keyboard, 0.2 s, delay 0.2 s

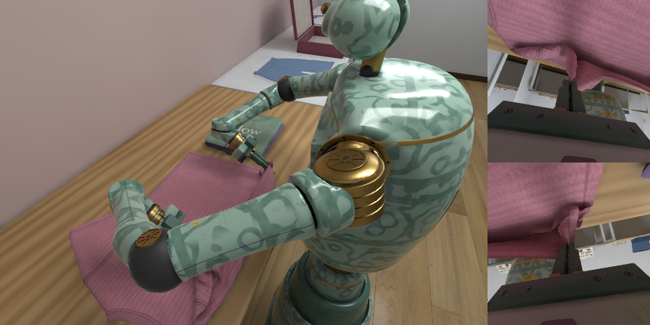R 90 652 845, 78 55 -30, 36 0 93, 4. L -119 623 444, 71 67 -21, 28 0 96, 4. Base. Camera 725, 1 61 80, 100 -2 0

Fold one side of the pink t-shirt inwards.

R> w1 x3 L> f1 x3
